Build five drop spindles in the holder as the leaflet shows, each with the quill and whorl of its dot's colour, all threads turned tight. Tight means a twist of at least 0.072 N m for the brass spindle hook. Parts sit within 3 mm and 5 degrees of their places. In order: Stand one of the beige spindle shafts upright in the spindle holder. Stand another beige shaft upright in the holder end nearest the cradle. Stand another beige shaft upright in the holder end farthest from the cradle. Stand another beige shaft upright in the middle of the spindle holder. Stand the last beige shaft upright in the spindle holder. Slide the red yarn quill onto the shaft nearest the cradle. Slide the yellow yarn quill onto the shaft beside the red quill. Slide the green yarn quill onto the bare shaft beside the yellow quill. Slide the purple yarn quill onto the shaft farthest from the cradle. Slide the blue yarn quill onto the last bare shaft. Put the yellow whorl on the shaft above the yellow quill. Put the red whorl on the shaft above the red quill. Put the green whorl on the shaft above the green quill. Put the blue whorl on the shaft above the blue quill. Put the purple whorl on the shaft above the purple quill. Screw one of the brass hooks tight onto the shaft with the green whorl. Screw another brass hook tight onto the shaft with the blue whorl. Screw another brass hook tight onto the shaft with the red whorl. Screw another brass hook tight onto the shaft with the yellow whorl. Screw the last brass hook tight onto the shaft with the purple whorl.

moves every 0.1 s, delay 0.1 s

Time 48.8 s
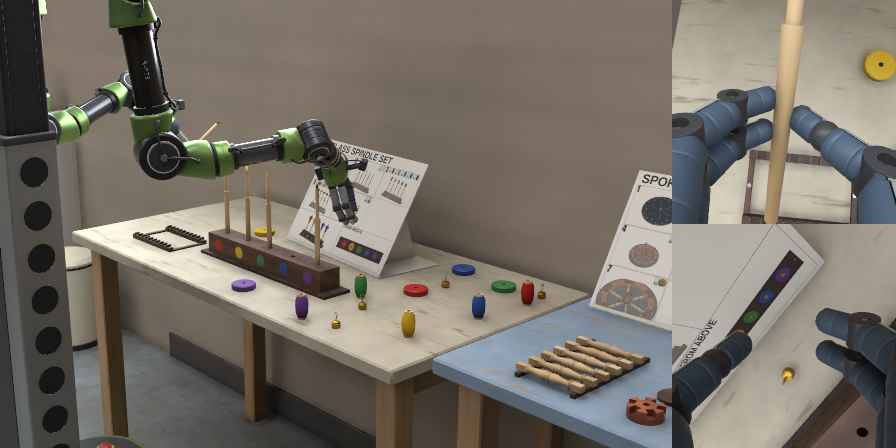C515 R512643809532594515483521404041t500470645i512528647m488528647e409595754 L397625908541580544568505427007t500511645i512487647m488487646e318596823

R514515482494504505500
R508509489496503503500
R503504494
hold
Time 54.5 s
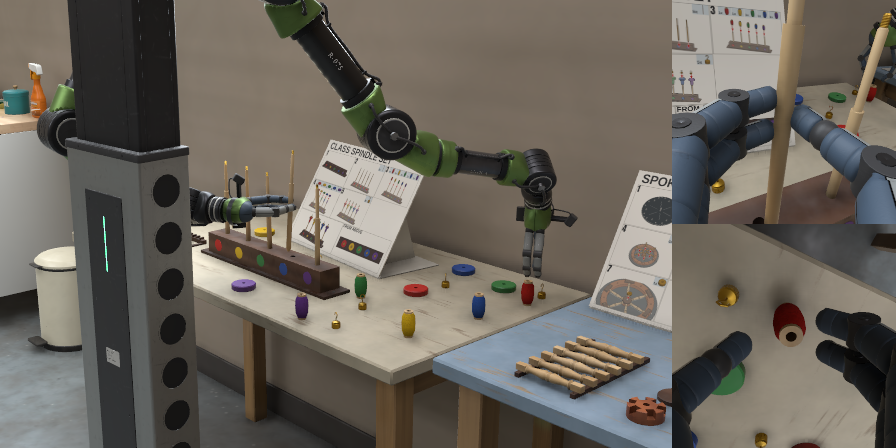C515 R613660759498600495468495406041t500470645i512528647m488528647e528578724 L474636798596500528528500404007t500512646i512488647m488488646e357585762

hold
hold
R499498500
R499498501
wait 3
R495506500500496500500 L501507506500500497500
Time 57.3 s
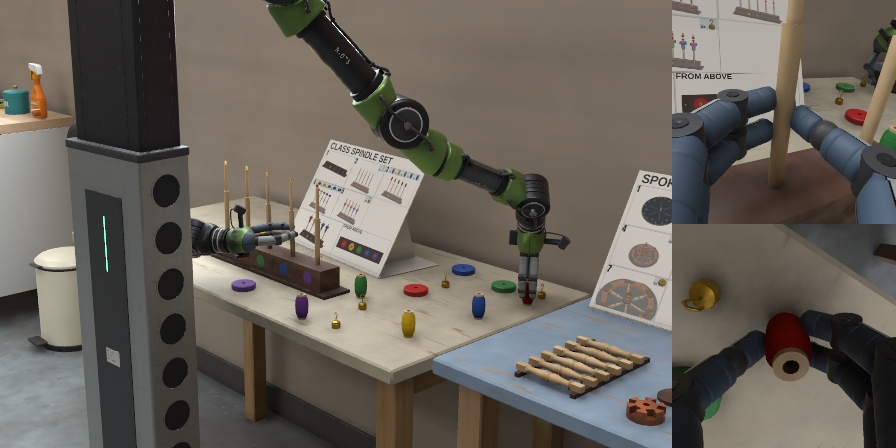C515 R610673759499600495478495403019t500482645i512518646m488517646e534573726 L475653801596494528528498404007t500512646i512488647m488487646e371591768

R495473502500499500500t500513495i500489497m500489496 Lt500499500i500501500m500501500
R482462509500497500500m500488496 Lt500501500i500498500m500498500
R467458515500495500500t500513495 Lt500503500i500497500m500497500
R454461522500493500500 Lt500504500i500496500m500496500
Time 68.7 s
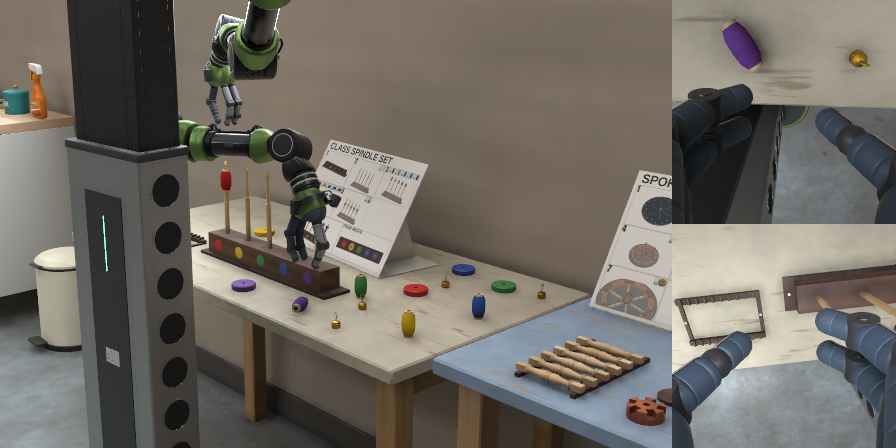C515 R428595878506600496567493426041t500470646i512528647m488529647e457546784 L488647736497600504560505420040t500529645i512472647m488472647e401584783

hold
hold
hold
R500498499
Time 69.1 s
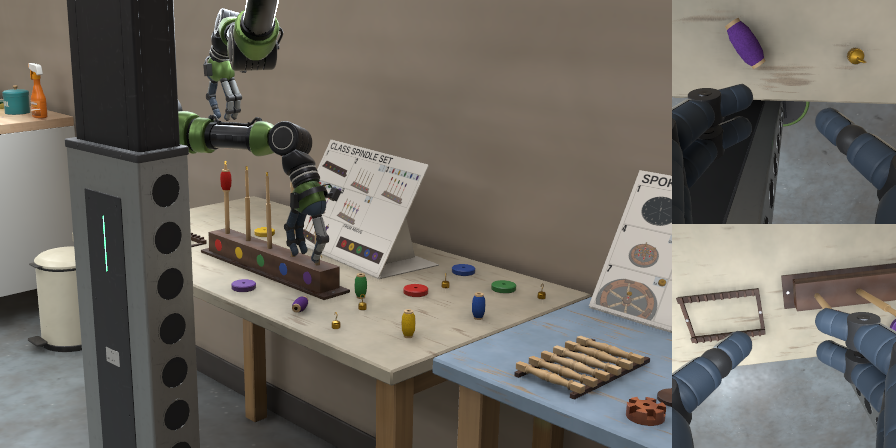C515 R428593878507600496567493426041t500470646i512528647m488529647e457542784 L488644736497600504560505420040t500529645i512472647m488472647e401579782

hold
L500500499500499500500t500502500i500498500m500498500
L499503501498496500500
L498506504496492500500m500499500
L497510508493487501500
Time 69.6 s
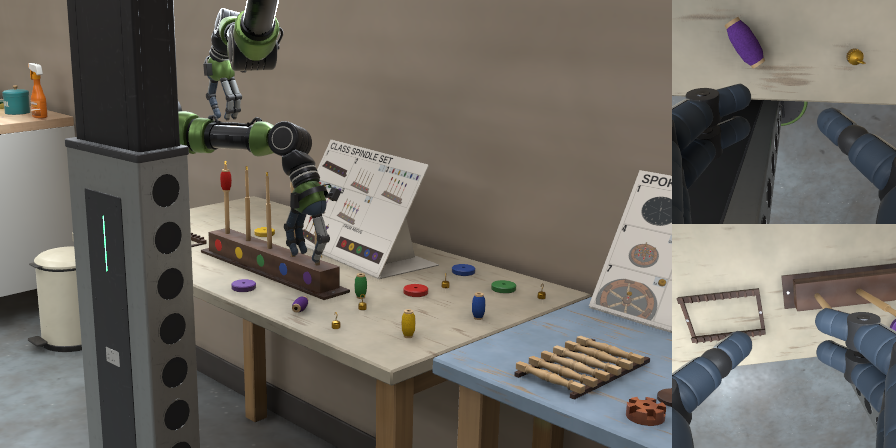C515 R428593878507600496567493426041t500470646i512528647m488529647e457542784 L488645737497600503562504422043t500531645i512470647m488470647e400580783

L496512510492484502500
L496514511491482502500
L495515511490482503500
L495515511490481503500
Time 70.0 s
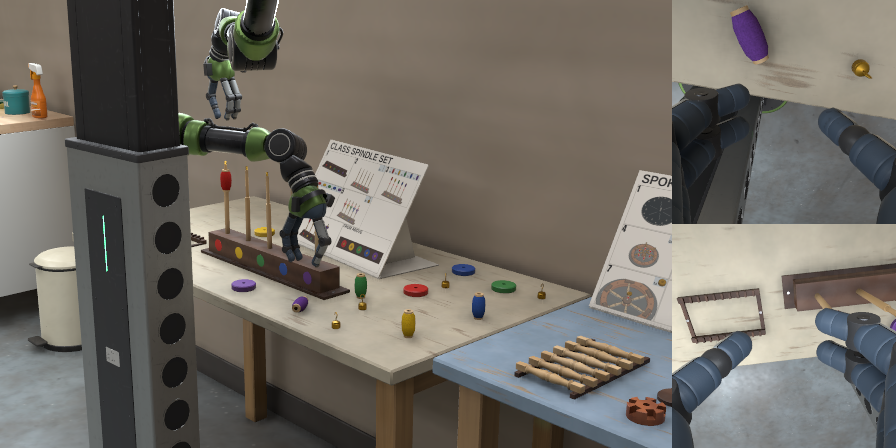C515 R428593878507600496567493426041t500470646i512528647m488529647e457542784 L486649740495600492576499435044t500531645i512470647m488470647e397580785

L496515512490481504500
L496515511491481504500
L497515511491482505500
L496516511491482505500
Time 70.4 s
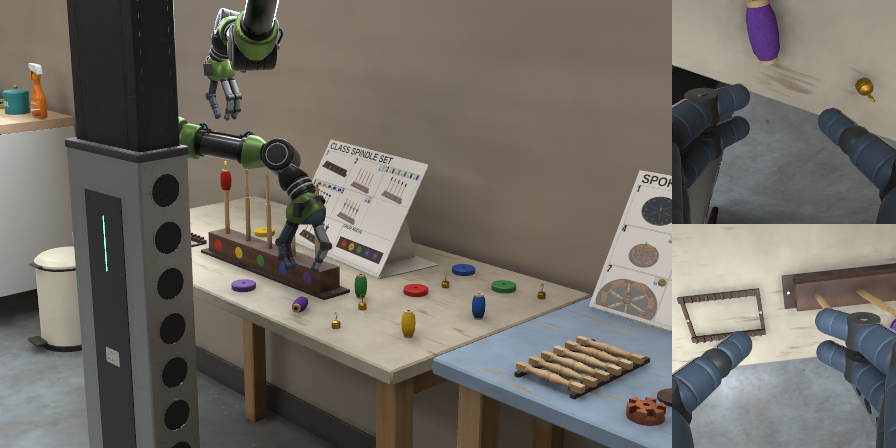C515 R428593878507600496567493426041t500470646i512528647m488529647e457542784 L485654744494597478589496454044t500531645i512470647m488470647e392580786

L496517512491483506500
L497517512492485506500
L499516512493487505500
L500515509495491504500
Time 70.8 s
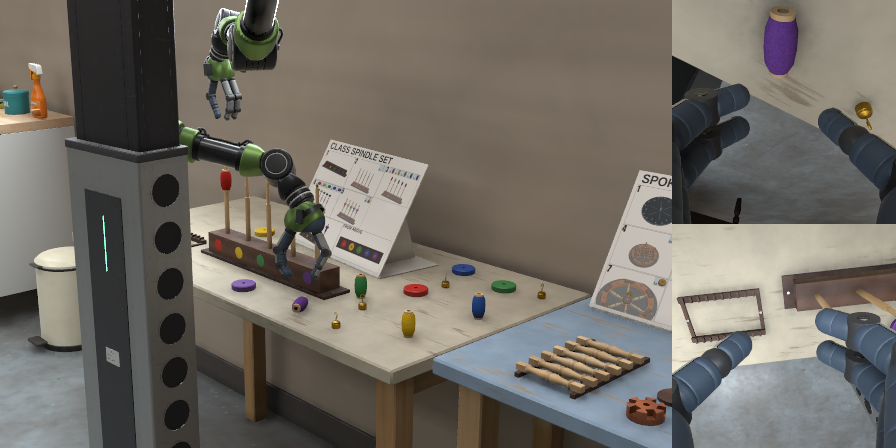C515 R428593878507600496567493426041t500470646i512528647m488529647e457542784 L483660748492594466596498473044t500531645i512470647m488470647e391580786

L500514506497494503500
L500509503
hold
L500501499
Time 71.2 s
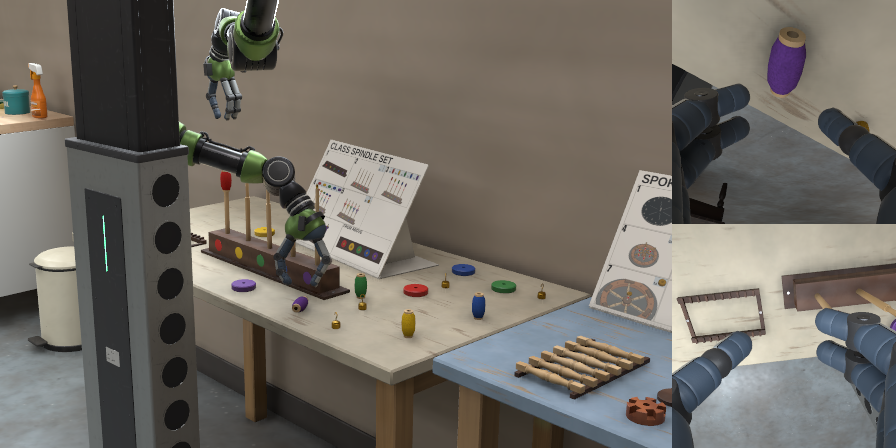C515 R428593878507600496567493426041t500470646i512528647m488529647e457542784 L483664751492592462598501480044t500531645i512470647m488470647e392580786

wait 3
R502499499 L498500501
R510497500 L489500508500498499500
R520494502 L478500517500496499500
R532491505 L474500522500495500500
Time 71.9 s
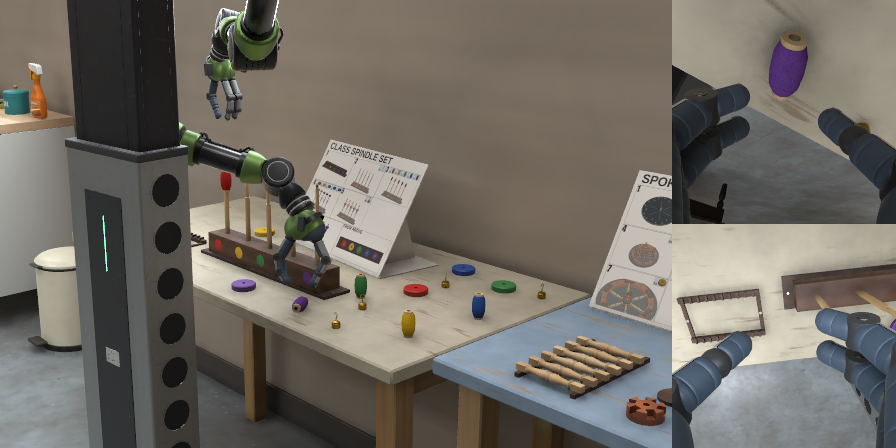C515 R429592879507600496567493426041t500470646i512528647m488529647e457542784 L483665752492592462598500480044t500531645i512470647m488470647e391580786

R538490506 L477499521500496500500
R540489506 L486499513
R536490505 L494500506
R529492504
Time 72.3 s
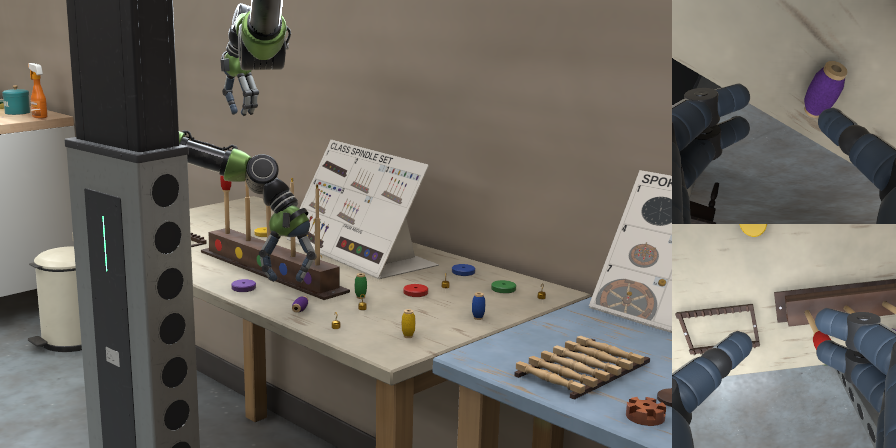C515 R440590881506600496567493426041t500470646i512528647m488529647e463542785 L474664759494592462599500485044t500531645i512470647m488470647e381579786

R520494502
R511497500
R504498499
hold
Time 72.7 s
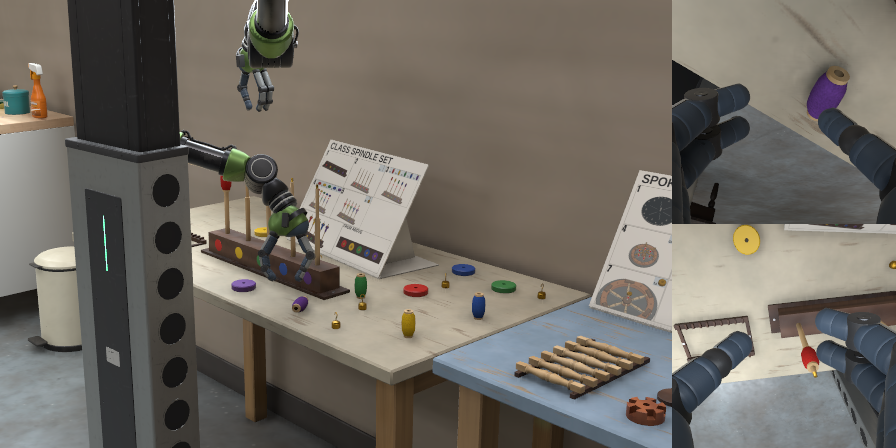C515 R449588883506600496567493426041t500470646i512528647m488529647e466541786 L474665759494592462599500485044t500531645i512470647m488470647e381579786

hold
hold
B499500500
B493500500
